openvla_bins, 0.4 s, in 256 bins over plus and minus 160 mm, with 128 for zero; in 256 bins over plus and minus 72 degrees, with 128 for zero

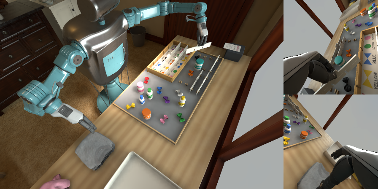R -260 130 609, 7 59 81, 90 32 -31, 96, tips 15 -12 123, 21 106 124, 4 106 125. L 414 -364 985, 10 60 79, -28 -75 60, 0, tips 15 -40 124, 20 -54 126, 5 -55 125. Base. Camera 763, -7 -59 -81

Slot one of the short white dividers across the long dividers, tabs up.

128 128 128 128 128 128 255 128 128 128 128 128 128 128 128 128 72 100 164 129 164 174 0 128 128 128 128 128 128 128 128 128 128 128 128
